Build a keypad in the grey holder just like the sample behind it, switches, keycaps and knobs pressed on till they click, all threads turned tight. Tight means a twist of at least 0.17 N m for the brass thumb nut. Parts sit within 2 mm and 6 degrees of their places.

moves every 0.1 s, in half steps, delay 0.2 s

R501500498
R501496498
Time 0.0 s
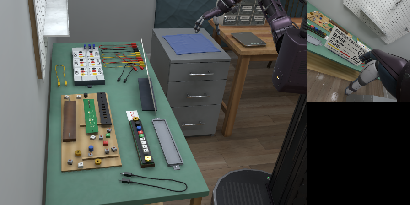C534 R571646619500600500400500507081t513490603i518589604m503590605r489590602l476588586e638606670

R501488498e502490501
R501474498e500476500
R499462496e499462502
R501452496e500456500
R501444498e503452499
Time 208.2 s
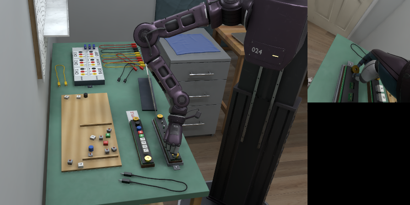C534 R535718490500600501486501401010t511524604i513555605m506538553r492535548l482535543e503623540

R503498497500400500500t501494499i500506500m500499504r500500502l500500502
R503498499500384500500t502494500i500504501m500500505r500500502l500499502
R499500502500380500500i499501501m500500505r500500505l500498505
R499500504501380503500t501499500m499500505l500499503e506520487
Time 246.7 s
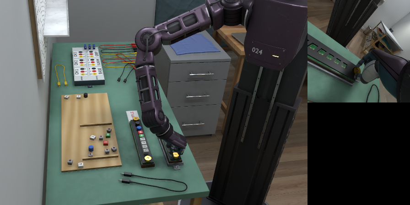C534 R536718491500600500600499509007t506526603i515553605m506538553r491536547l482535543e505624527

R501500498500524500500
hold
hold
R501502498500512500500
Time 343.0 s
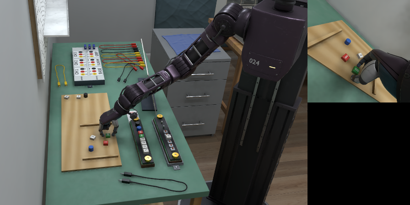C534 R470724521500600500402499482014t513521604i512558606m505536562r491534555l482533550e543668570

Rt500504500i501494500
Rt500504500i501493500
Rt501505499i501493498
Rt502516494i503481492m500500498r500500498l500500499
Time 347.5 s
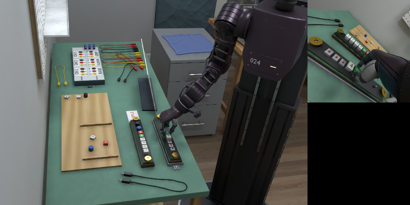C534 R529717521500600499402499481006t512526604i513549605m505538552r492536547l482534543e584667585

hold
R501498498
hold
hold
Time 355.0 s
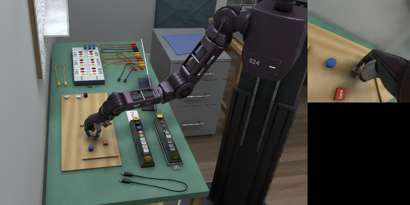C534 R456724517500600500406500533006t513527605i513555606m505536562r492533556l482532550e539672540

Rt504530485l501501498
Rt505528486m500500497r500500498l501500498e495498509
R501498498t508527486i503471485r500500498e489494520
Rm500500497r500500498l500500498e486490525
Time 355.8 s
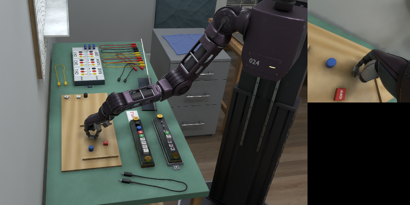C534 R456723517500600500406500533003t512529604i514553605m505536556r492533551l482533546e536671544

R572432492500482500500
R601462487500478500500e584536513
R618490486500476500500m500501499r500501499l500501499e617544490
R625500486501474498500e622536494
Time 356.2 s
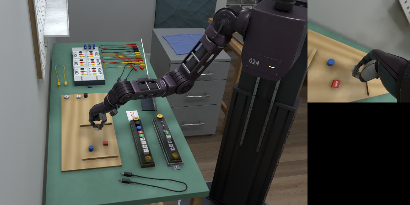C534 R463710516500600500403500526003t514529604i513553605m505536554r492533549l482534544e541673550

R622500488501472498500e606518523
R620502489501472498500e591504545
R620502487500472500500t502528486r499501499e587496550
R623502486500474500500e590490547
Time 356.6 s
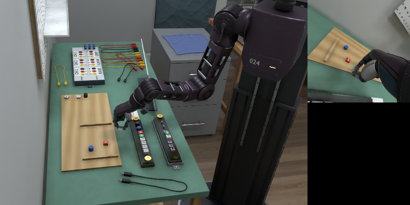C534 R487708514500600500400500508004t515529604i513553605m505537553r492534548l482535543e564680551

R623502484500474500500e579482556
R623502484501476498500e563474565
R612508487501480498500e543472567
R592516488501486498500e539474549
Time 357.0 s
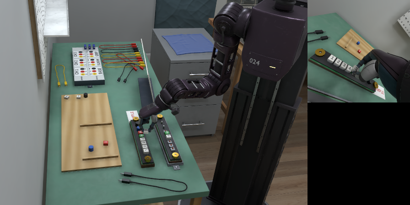C534 R511708512499600500401499489004t515529604i513553605m505537553r491535547l482535543e581678562

R562524491499492497500t501528486r500501500e534482526
R532528494e522490509
R509526497
hold
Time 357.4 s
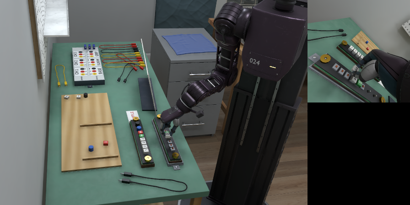C534 R530711510500600500402500479004t515529604i513553605m505537553r491535547l482535543e590673572

hold
hold
hold
hold
hold
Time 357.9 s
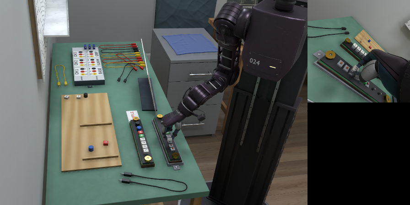C534 R531714510501600500402500479004t515529604i513553605m505537553r491536547l482535543e591673572

Rt501528486
hold
hold
hold
hold
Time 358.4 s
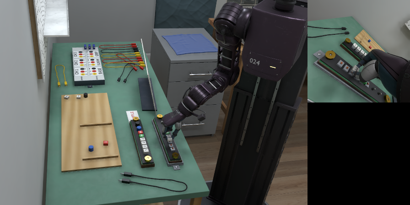C534 R531714510501600500402500479004t513529604i513553605m505537553r491536547l482535543e591673572

hold
hold
R503504499502498501500
R506506500502496501500
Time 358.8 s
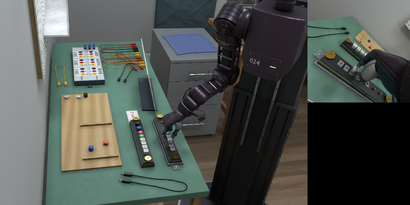C534 R531714510501600500402500479004t513529604i513553605m505537553r491536547l482535543e591673572

R506506500500496500500
hold
R501504498
R499506497
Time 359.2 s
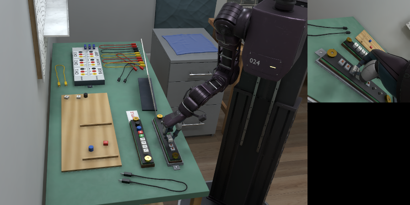C534 R532715510500600500403500477004t513529604i513553605m505537553r491536547l482535543e591672573

R499508497e492500506
R501508498e486500510
hold
hold
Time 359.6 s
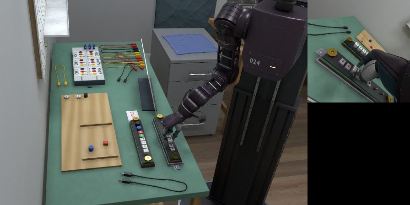C534 R532716510500600500403500477004t512529604i513553605m505537553r491536547l482535543e591672574

hold
R501508498e492498504
R501512498e487498508
R501516498e484498510
R501518498e484500510
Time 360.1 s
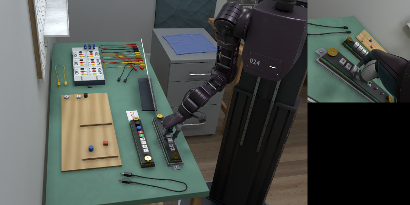C534 R532716510500600500403500477004t512529604i513553605m505537553r491536547l482535543e589672575

hold
hold
R501504498
R501496498
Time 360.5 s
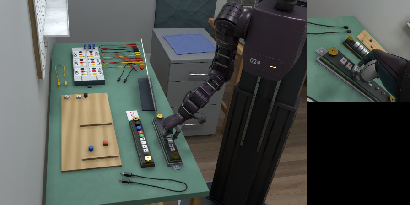C534 R532717510500600499403500477004t512529604i513553605m505537553r491536547l482535543e586672576

R501496498
hold
hold
Rt502515495i503485495
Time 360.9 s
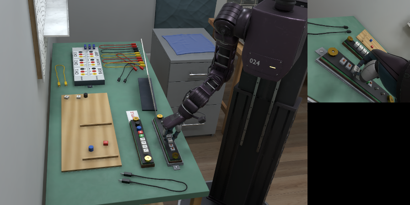C534 R532717510500600500403500477004t512529604i513553605m505537553r491536547l482535543e586672576

Rt500499500i500499500
Rt500498500i500502500
Rt500496500i500504500
Rt500492500i500507500m500500502r500500501l500500501
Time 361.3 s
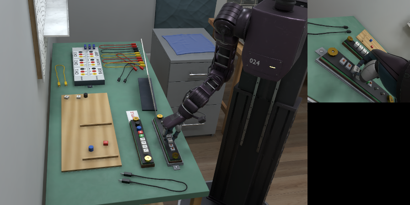C534 R532717510500600500403500477006t512527604i513554605m505537553r491536547l482535543e586672576

Rt501491500i500507500m500500505r500499504l501498502
Rt501494500i500503500m500498506r500499503l500499504
Rm500499506r500499505l500499503
R501496498m500500505r500499504
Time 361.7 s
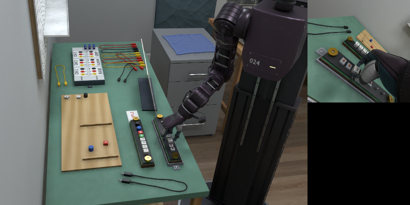C534 R532717510500600500403500477017t512519604i513561605m505537556r492535549l482534544e586672576

R501486498r500499504l500500501
R493480496l500500501
R480478491r500500502l500500501
R475484487l500500501
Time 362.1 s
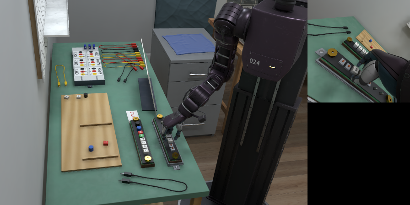C534 R532715510501600500403500477018t513518604i513560605m506537562r492534554l482533547e586672576

R475492487l501500501
R484498491l501500501
R493500496l500500501
R499504497l500500501
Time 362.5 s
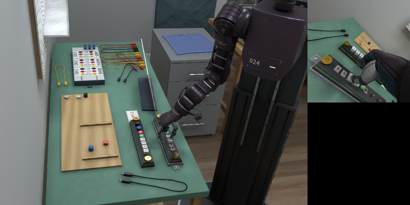C534 R527712508501600500403500477018t513518604i513560605m505537562r492534556l482533548e582673574

R501514498l500500501
R501522498
R503524499
R502528501t500501501l500500501
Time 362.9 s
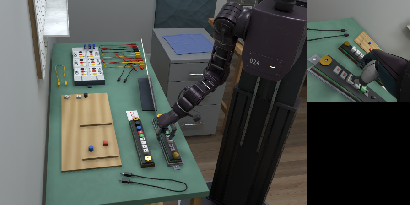C534 R526714508500600500403500476018t512518604i513560605m505537562r492534556l482533549e581674574

R500528500502500501500
R496516499502496501500
R490496499501490503500t501499502
R470478496501474503500e443486532
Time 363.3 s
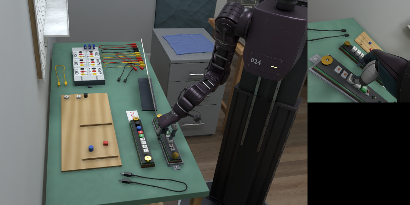C534 R527714508501600499403501476017t512519603i513560605m505537562r492534556l482533550e581674573

R444466490501450504500
R427470484499432502500
R419484484500424500500
R410494487500426500500
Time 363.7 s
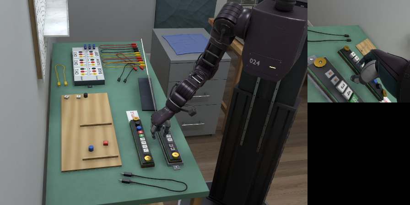C534 R519710507500600500412500453018t513518605i513560605m506537562r492534556l482533550e569671579

R403498493500430500500
R401498501498436499500
R403496508498442499500
R407496513498448499500
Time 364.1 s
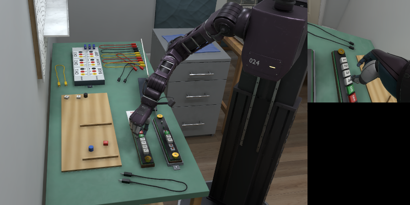C534 R500709504500600501446501416018t513518605i513560605m505537562r492534556l482533550e539656586

R406498517500452500500e422428462
R405498519499456502500
R417506515499458502500
R435522512497458501500
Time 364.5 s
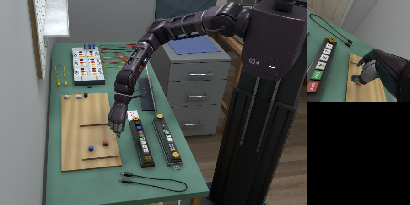C534 R481709507501600501479501402018t513518605i513560605m505537562r492534556l482533550e516635581

R460534506498468499500
R483536501500482500500
R498526499501494503500
hold
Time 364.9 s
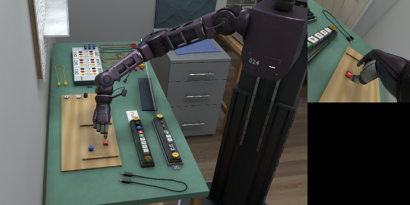C534 R469714509501600499504499400018t513518605i513560605m506537562r492534556l482533550e515644569

hold
hold
hold
hold
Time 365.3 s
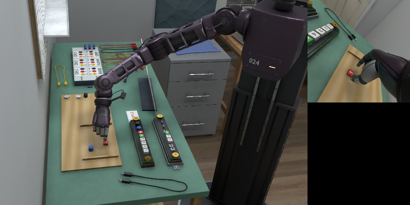C534 R469716509500600500506500400018t513518605i513560605m506537562r492534556l482533550e515646566

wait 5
R502498501
hold
hold
hold
R505518497
R507536498
R505538497
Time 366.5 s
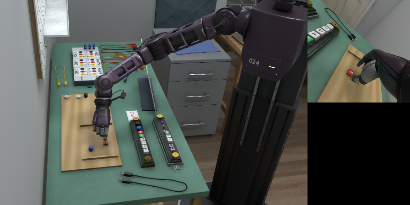C534 R469716509500600500506500400018t513518605i513560605m506537562r492534556l482533550e515646566

R503528499
hold
R502504501
hold
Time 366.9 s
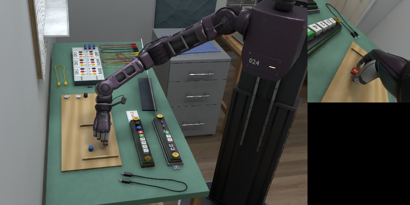C534 R469723509500600500506500400018t513518605i513560605m506537562r492534556l482533550e516650562

hold
hold
R503500499t500507499i500496500
hold
hold
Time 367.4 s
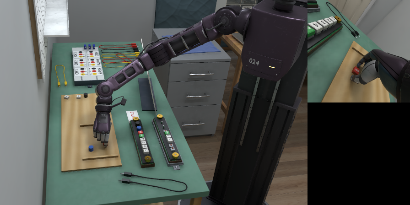C534 R469724509500600500506500400018t513518605i513560605m506537562r492534556l482533550e517650562

Rt500504500i500496500
hold
Rt500502500i500496500
Rt500504500i500496500
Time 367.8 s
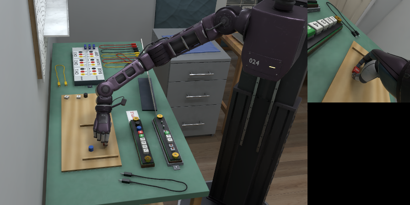C534 R469724509500600500506500400008t513525604i513556605m506537562r492534556l482533550e517650562

Rt500505499i500495499
Rt501517494i502484494m500500498r500500498l501500498
Rt503527487i505474487m500500497
R502484501500502500500t504530485i506472485r500500497
R502460501500506500500t504530485i506471485m500500497l500500498
R515438507502518501500r500500498
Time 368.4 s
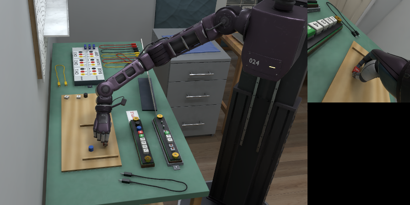C534 R469724509500600500506500400004t513528604i513553605m506537560r492534554l482533549e517650562

R540426513502538501500m500500497r500500498l500500498e495414597
R560436516500550500500r500500498l501500498
R570462513498548499500e491400565
R569490508497542497500m500500498r500500498l500501498e509454543
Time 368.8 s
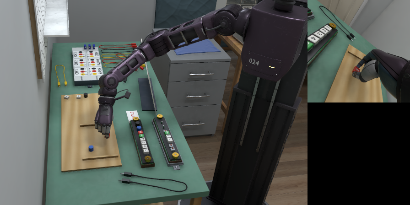C534 R472713511499600502492501400004t513528604i513552605m506537557r492534552l482533547e516641575

R570500506497540495500e548520547
R580502514497550497500e603586559
R589500523500566500500m500500498r500501498l500501498
R596498530501576503500
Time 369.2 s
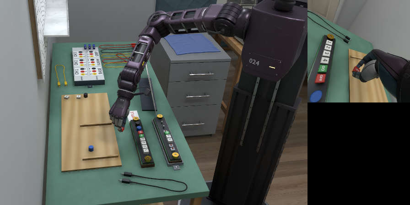C534 R486709513501600500462501408004t513528604i513552605m506537555r492534550l482534545e518630586

R600498529502578501500
R605502526502576501500
R608504525502570501500m500501499r500501499
R602510523500558500500
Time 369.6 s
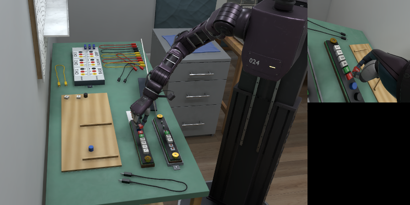C534 R505708520500600500422500437004t513528604i513552605m506537553r492534548l482535543e551654595

R587516518501542498500e618516476
R558528509501524498500e565502488
R527532501503510499500e515498499
R507526498e493498502
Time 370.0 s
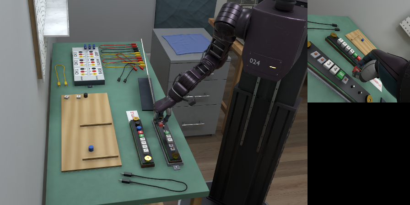C534 R524709526499600499403499474004t513528604i513552605m506538552r492535547l482535543e582663590

hold
R501502496
hold
hold
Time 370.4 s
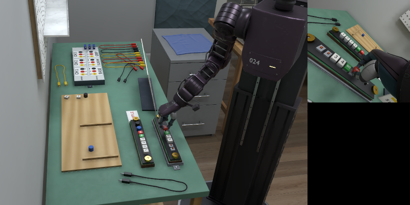C534 R527714526500600500402500478004t513528604i513552605m506538552r492535547l482535543e584663590

hold
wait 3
R499500496
hold
hold
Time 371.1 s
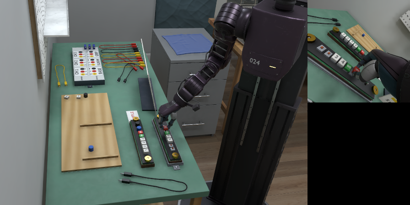C534 R528714526500600500402500478004t513528604i513552605m506538552r492535547l482535543e584663590

hold
R503504497
R506506496500498500500
R504506495
hold
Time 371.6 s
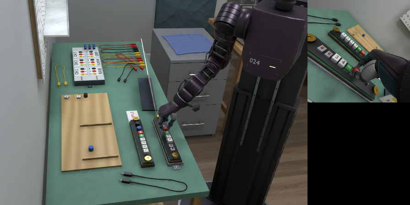C534 R528714526500600500402500478004t513528604i513552605m506538552r492535547l482535543e584663590

R501504496
R501506498
R501508498
R501506498
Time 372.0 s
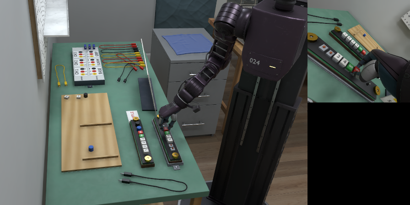C534 R528715525500600500403500477004t513528604i513552605m506538552r492535547l482535543e584663589

R501506496
hold
hold
R499508497
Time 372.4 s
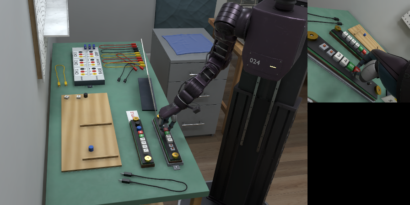C534 R528716525500600500403500477004t513528604i513552605m506538552r492535547l482535543e584663589

R499512497
R501516498
R499518497
hold
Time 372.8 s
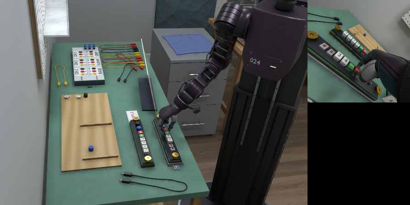C534 R528717525500600500403500477004t513528604i513552605m506538552r492535547l482535543e584663589

hold
R501504498
R501496498t503531485i505473487r499501500
R501496498
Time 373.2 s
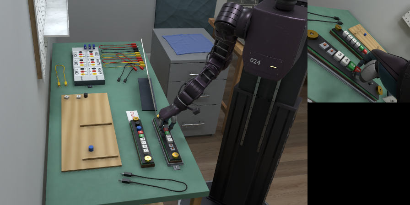C534 R528717525500600500403500477005t513528604i513552604m506538552r492535547l482535543e585664589

hold
hold
Rt501517494i502485494
Rt500499500i500499500
Rt500498500i500502500
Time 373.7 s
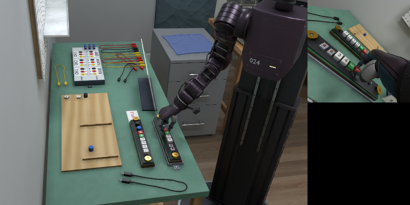C534 R528717525500600500403500477005t512528604i513552605m506538552r491536547l482535543e585663589

Rt500496500i500504500
Rt500492500i500508500m500499502r500500501l500500501
Rt500491500i500508500m500499505r500500503l501498502
Rt500495500i500503500r500499504l500498504
Rm500500505r501497504l500499503
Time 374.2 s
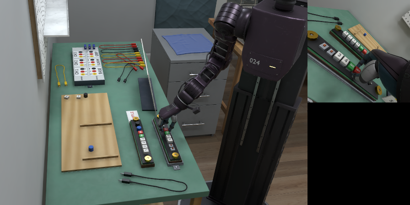C534 R528717525500600500403500477012t512523604i513556605m506538553r491536547l482535543e585663589

R501496498m499500505r500498505l500500502
R501486498m499500505r500499504l500501503
R493480496
R482480492l500500501
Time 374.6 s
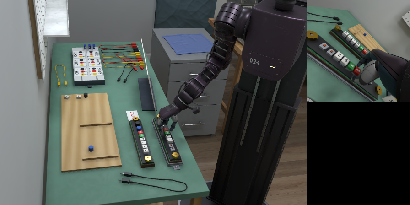C534 R528716525500600500403500477018t512518604i513560605m506537559r492534552l482533546e585663589

R473484491r500500501l500500501
R475492492
R483498494
hold
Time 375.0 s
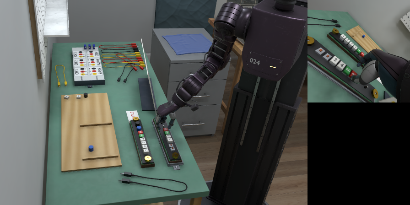C534 R525713525500600500403500477018t512518604i513560605m505537562r491534555l482534548e581664589

R499504497l501499501
R501514498
R501520498
R503526499
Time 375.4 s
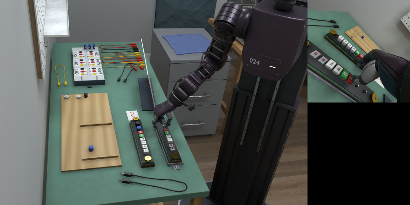C534 R523713524500600500403500477018t512518604i513560605m505537562r491534556l482534549e579665588

R501530498t501501500
hold
R496516499e497502503
R488492498t503500502
